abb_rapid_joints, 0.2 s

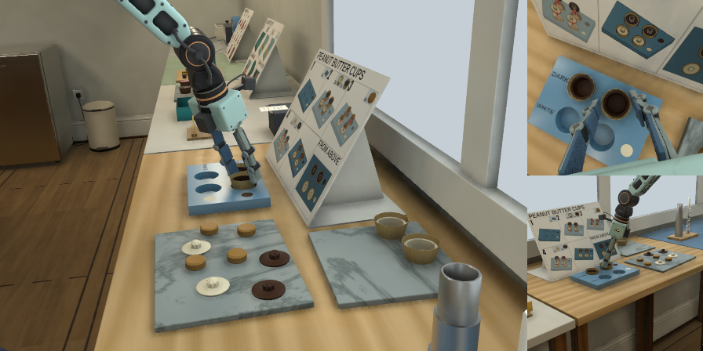R joints -20 32 -14 106 25 25 -30, 598 100 58, 33 10 -94, 31 -95 1, 55. Torso joints 320. Camera 149 -833 436, 44 82 -36, 87 -49 -5
MoveAbsJ [-19.7,32.3,-14.1,105.5,24.9,24.7,-30.1], vmax, fine, tool0;
g_MoveTo 55.5;
Set_torso [320.3];

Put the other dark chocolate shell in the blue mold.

MoveAbsJ [-19.1,32.9,-13.4,105.7,25.3,23.9,-30.7], vmax, fine, tool0;
g_MoveTo 52.9;
